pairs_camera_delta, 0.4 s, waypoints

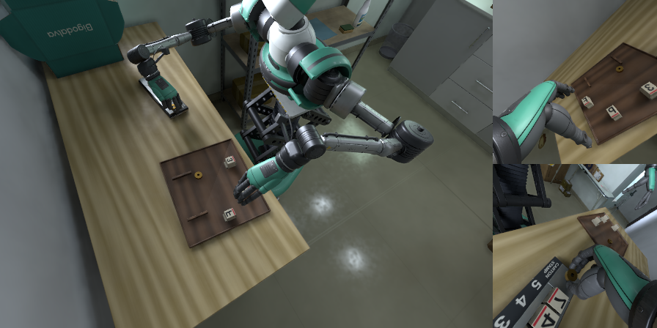R -305 -240 962, -8 50 86, 79 56 -25, 23, tips 14 27 124, 23 66 125, 6 65 125, -10 40 65, -21 39 59. L 27 64 674, -9 49 87, 91 -30 27, 96, tips 15 12 123, 21 -106 124, 4 -106 125, -13 -107 122, -28 -104 102. Base. Camera 786, 9 -49 -86

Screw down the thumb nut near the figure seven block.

R: position x=+1 y=-1 z=+1 rotation rx=-4.6 ry=+26.6 rz=+46.5 grip=-18 thumb thumb_x=+2 thumb_y=+17 thumb_z=-4 index index_x=-1 index_y=-9 index_z=-2 middle middle_x=+0 middle_y=-7 middle_z=-3 ring ring_x=+0 ring_y=+0 ring_z=-4 little little_x=+1 little_y=+0 little_z=-4 | L: position x=+0 y=+0 z=+0 rotation rx=-0.2 ry=-0.2 rz=-0.6 | base forward=+0 left=+0 turn_left=+0.0
